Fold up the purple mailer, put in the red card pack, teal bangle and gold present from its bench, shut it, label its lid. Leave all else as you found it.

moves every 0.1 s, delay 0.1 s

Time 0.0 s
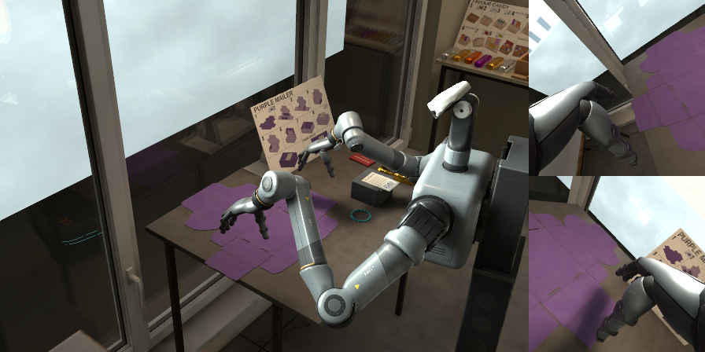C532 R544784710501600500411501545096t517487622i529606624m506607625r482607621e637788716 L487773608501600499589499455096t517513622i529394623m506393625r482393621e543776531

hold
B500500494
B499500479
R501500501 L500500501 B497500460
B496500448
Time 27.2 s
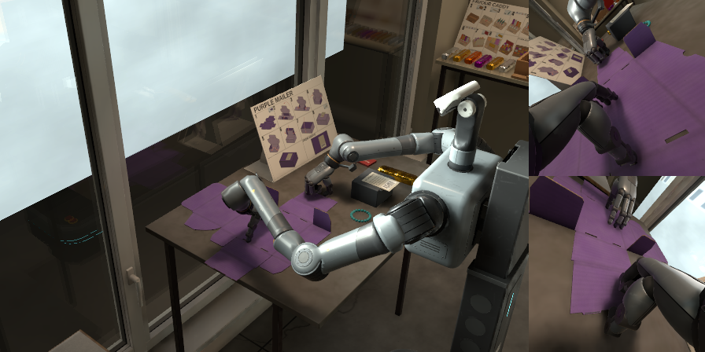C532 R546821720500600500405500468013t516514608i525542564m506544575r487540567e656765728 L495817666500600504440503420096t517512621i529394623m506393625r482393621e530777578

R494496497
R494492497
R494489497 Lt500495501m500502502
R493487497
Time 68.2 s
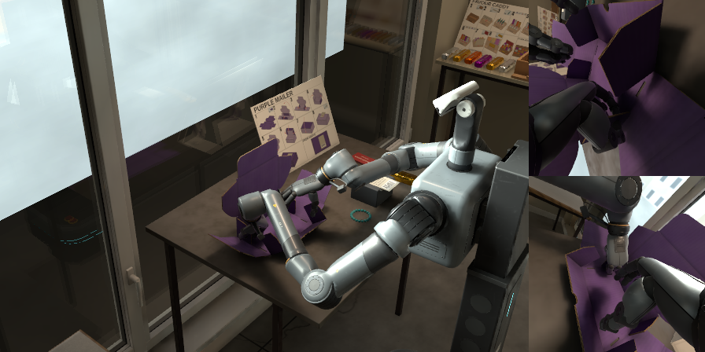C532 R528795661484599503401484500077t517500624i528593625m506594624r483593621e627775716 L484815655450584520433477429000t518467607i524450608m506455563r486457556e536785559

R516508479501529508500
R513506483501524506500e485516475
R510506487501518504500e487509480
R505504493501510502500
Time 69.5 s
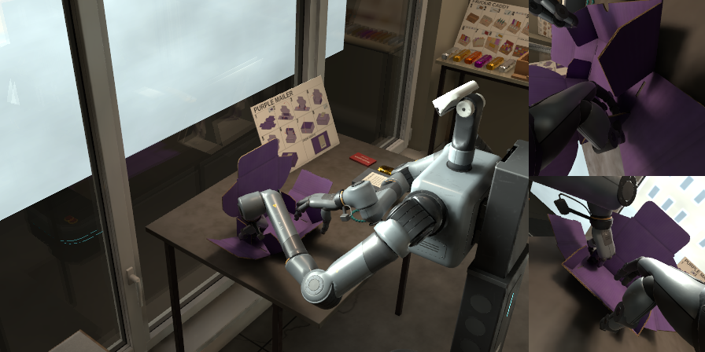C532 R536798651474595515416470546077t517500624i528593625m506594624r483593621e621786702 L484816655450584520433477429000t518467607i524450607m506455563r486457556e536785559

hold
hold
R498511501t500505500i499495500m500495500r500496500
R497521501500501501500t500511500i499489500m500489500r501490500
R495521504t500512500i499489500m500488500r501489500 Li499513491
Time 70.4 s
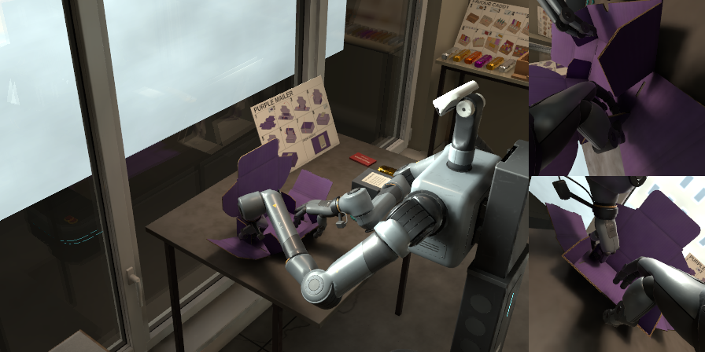C532 R533805653474595515417470547055t517512624i527583625m506584625r484583621e623787702 L484816655450584520433477429000t518467607i524450607m506455563r486457556e536785559

R478493518494500489500t500499500i500499500m500498500
R478494518494500490500t500507500i500497500m500499500r500495500
R481497516495500492500t500495500i500504500m500502500r500500499
R483500515496500493500t500498500m500501500r500501500
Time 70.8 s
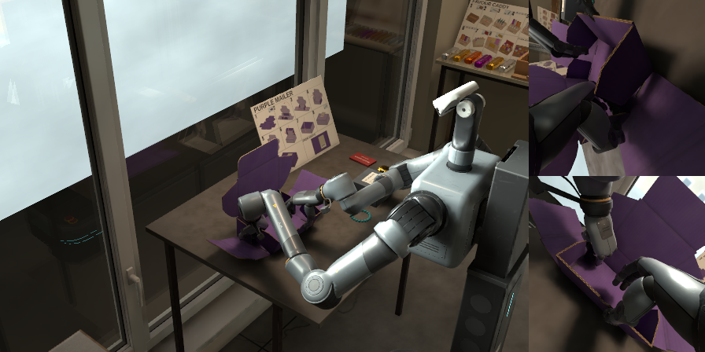C532 R525802660486599508414484548050t517513624i526578625m506580624r484580621e618783703 L484816655450584520433477429000t518467607i524450608m506455563r486457556e536785559

R484501514497500495500i500503500
R490501509t499501500
R496502504500500499500t499504500
Rt499505500
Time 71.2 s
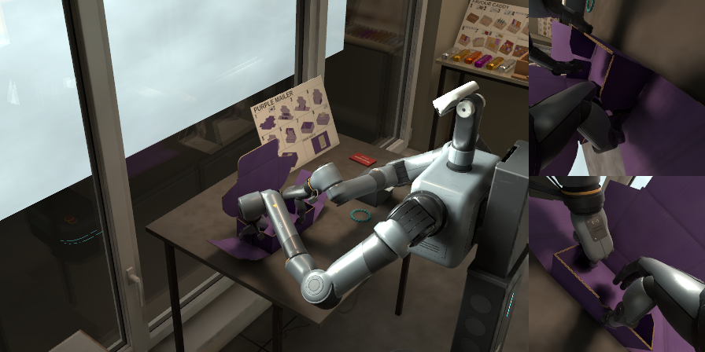C532 R520802664494600503413493549057t518508624i527581624m506581624r484581621e615781702 L485816655450584520433477429000t518467607i524450608m506455563r486457556e536785559

Rt499506500
Rt498507500
R498502502t498508500
hold
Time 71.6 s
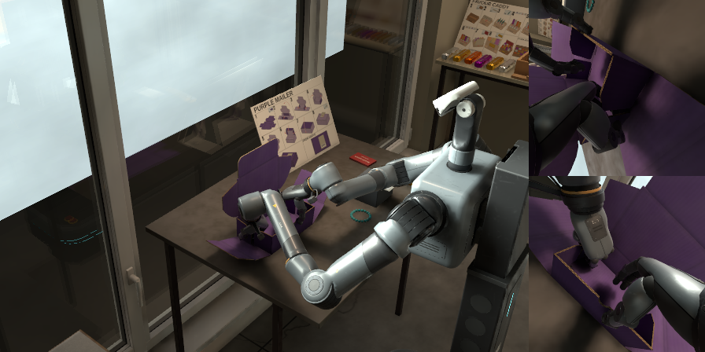C532 R520802665495600503413494549056t517509624i527581625m506581624r484581621e615781702 L485816655450584520433477429000t518467607i524450608m506455563r486457556e536785559

R497502502t499507499
Rt500507499
hold
hold
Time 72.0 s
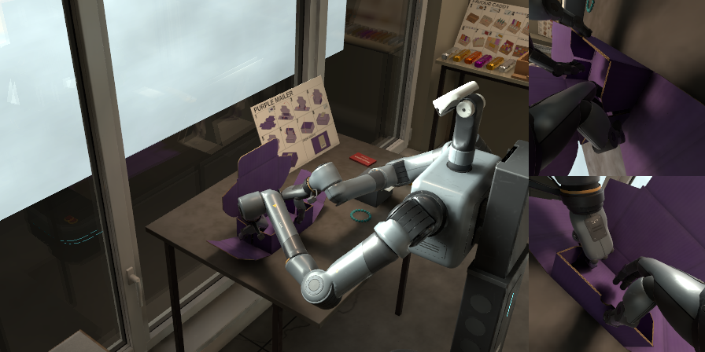C532 R519802665495600504413494549052t516512623i527581625m506581624r484581621e615781702 L485816655450584520433477429000t518467607i524450608m506455563r486457556e536785559

Rt500505500
hold
hold
L500511500501501502500t501484494i499511492
L500511499504501506500t501485495i499511493
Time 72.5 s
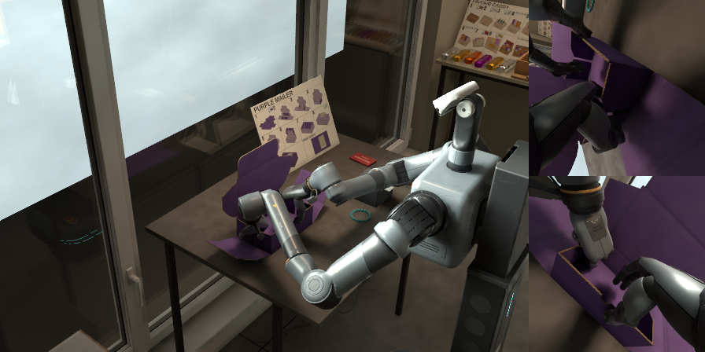C532 R519802665495600504413493549051t516513623i527581625m506581624r484581621e615781702 L485816655450584520433477429000t518467607i524450608m506455563r486457556e536785559

R497502502t501504500 L501511499505501507500t501485494i499510493
L500511500505501507500t502485494i499510494
L500511500505501508500i499509494
L500511500504501508500t502485494i499509495
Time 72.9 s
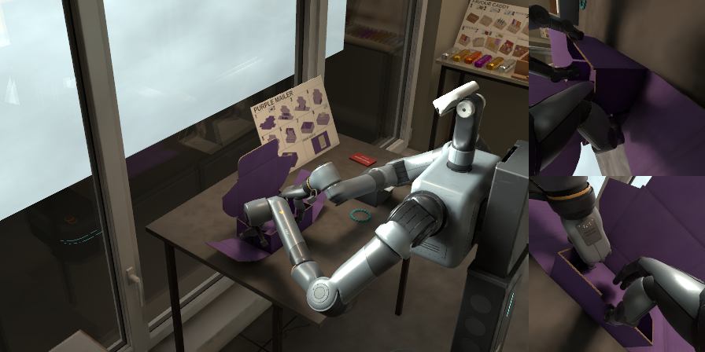C532 R519802665495600504413493549052t516513623i527581625m506581624r484581621e615781702 L485815655441576528435477428000t517468607i524450607m506455563r486457556e540788554

L500510500502501504500
R497501502
Lt503485494i499508496
hold
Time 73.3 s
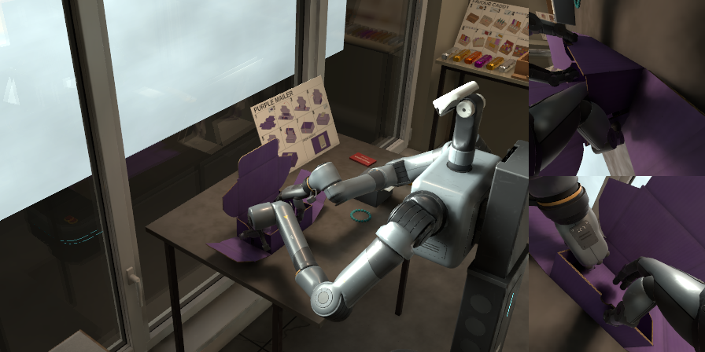C532 R519802665495600504413494549052t517513623i527581625m506581624r484581621e614780702 L485815655437571532436476427000t516468607i524450607m506455563r486457556e543789551

R498502501
R497502502 L499512500
L499514500
Rt501504500 L499515500
L499516500
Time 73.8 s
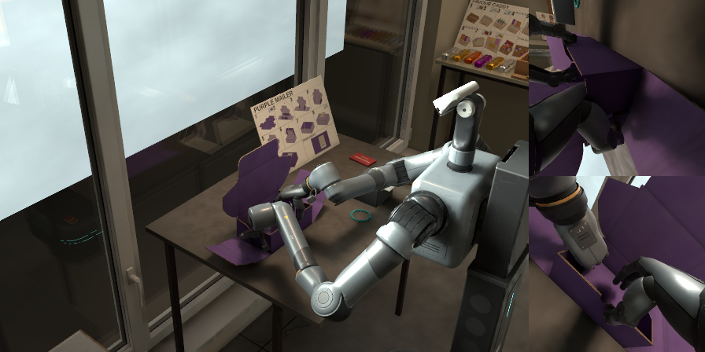C532 R519802666494600504413493549052t517513623i527581625m506581624r484581621e614780702 L485816655437571532436476427000t516468607i524450607m506455563r486457556e543789551

hold
R497502502 L500516501
R496502502
hold
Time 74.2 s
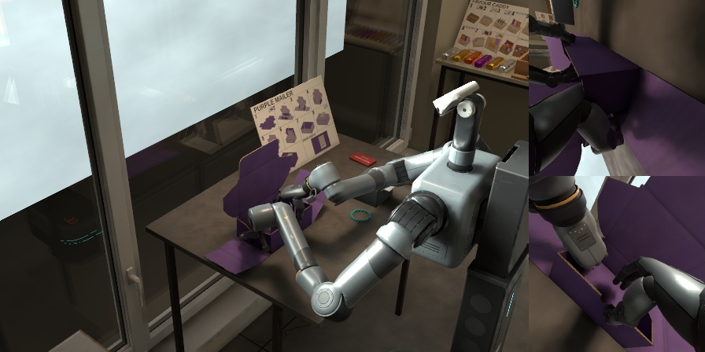C532 R519802666494600504413493549052t517512624i527581625m506581624r484581621e614780702 L485816655437571532436476427000t515468607i524450607m506455563r486457556e543790551

hold
R497502502 Lt504486495
L499516500i499507496
L499517500t503487496i499507497
R496502502t501506500
L499517500
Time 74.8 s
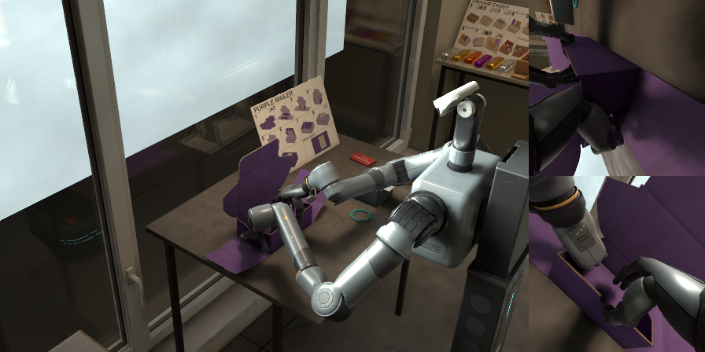C532 R519802666494600504413493549053t517511624i527581625m506581624r484581621e614780702 L485817655437571531436476427000t515469607i524451606m506455563r486457556e543790552

L499518500i500506497
Rt501507500 Lt504487496
hold
R496502502t501508500
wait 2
R499488500t501509500 L499516500
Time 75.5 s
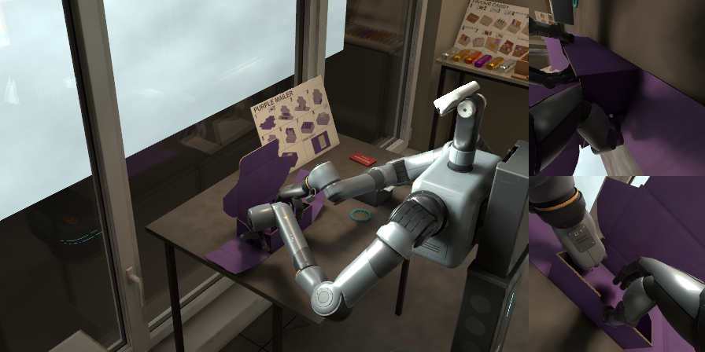C532 R518802666494600504413493549054t517511624i527581625m506581624r484581621e614780702 L485817655438572531436476427000t515469608i524451607m506455563r486457556e542789552

R504475500500498500500 L499514500
R514472509500489501500 L499513500
R524477520500478502500t499502499 L499512500
R531483529500471503500t499495499
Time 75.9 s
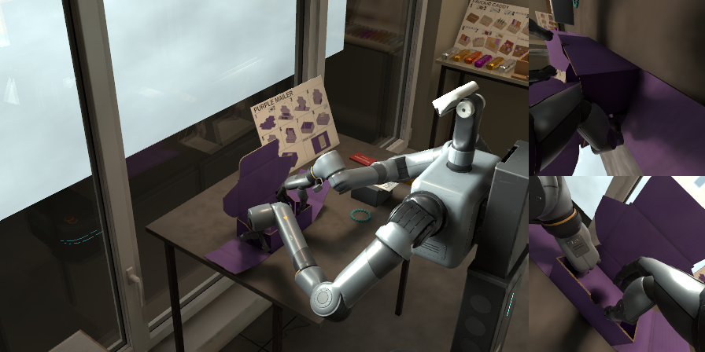C532 R523792668493600503408492539046t518519624i527581625m506581624r484581621e616779705 L485817655438572531436476427000t515469608i524451607m506455563r486457556e542789552

R533486533500469503500t499494500e557493537 L499511501
R534489535500469503500
R534490538500470503500t500497500
R533494541499475504500
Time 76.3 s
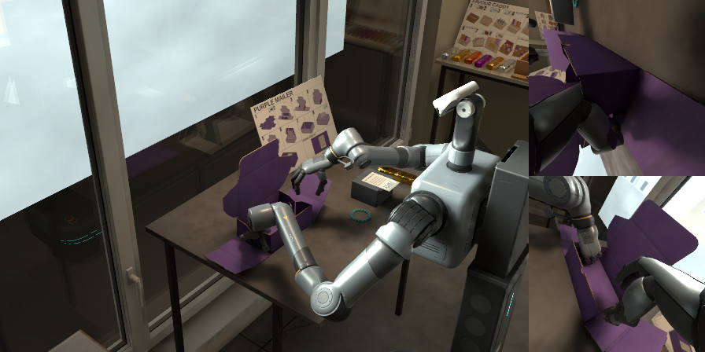C532 R537786682487599499401487495051t517513624i527581625m506581624r484581621e639776720 L485817655438572531436476427000t515469608i524451607m506455563r486457556e542790552

R532497544498480504500
R531500547498484504500
R531502551498487505500
R531505553498488505500e542494496
